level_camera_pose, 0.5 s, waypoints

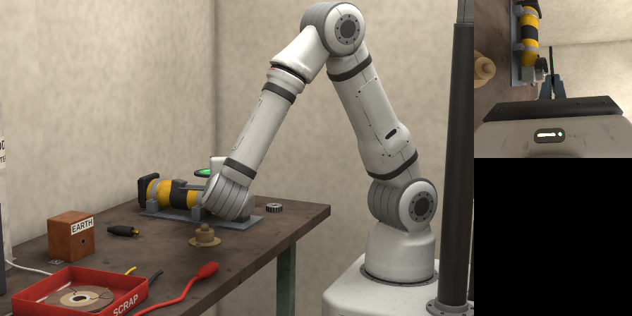R -35 326 1402, -6 6 100, -2 -100 6, 6. Camera 1313, 0 20 98, 100 0 0
R491582600494506600498400506006

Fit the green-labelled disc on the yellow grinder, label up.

R500585621509500600500400500000
